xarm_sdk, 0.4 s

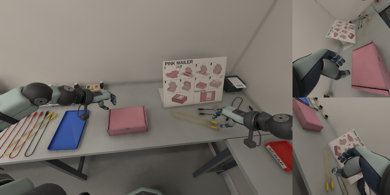R 461 -247 994, 17 12 -98, 77 60 21, 30, tips 13 18 105, 18 60 105, 3 61 105, -11 61 102. L 461 249 996, 16 -13 -98, -77 61 -21, 25, tips 12 -21 105, 18 -58 105, 4 -58 105, -10 -59 102. Base. Head 10 47. Camera 132 15 1447, 67 12 -73, 17 -98 0
right.set_servo_cartesian([460.7, -247.2, 994.5, 168.1, 0.5, 127.6])
right.set_gripper_position(312)
right.move_thumb(12.7, 18.4, 104.6)
right.move_index(17.6, 60.4, 105.1)
right.move_middle(3.3, 60.6, 105.0)
right.move_ring(-10.9, 61.1, 102.0)
left.set_servo_cartesian([460.6, 248.7, 995.8, -168.0, 0.1, -128.2])
left.set_gripper_position(261)
left.move_thumb(11.9, -20.7, 104.9)
left.move_index(18.0, -57.8, 105.1)
left.move_middle(3.5, -58.3, 105.3)
left.move_ring(-10.1, -58.8, 102.4)
base.move(0.0, 0.0, 0.0)
head.move(10.0, 47.1)

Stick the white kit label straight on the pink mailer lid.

right.set_servo_cartesian([460.1, -247.4, 994.6, 168.0, 0.5, 127.6])
right.move_thumb(12.8, 18.1, 104.6)
right.move_index(17.6, 60.2, 105.2)
right.move_middle(3.3, 60.4, 105.0)
right.move_ring(-11.0, 61.5, 101.9)
left.set_servo_cartesian([460.0, 248.4, 996.1, -167.9, 0.1, -128.2])
left.set_gripper_position(267)
left.move_thumb(12.5, -19.9, 104.6)
left.move_index(17.9, -57.8, 105.1)
left.move_middle(3.8, -58.8, 105.3)
left.move_ring(-10.2, -59.1, 102.4)
base.move(24.4, -15.4, -12.9)
head.move(9.8, 47.1)
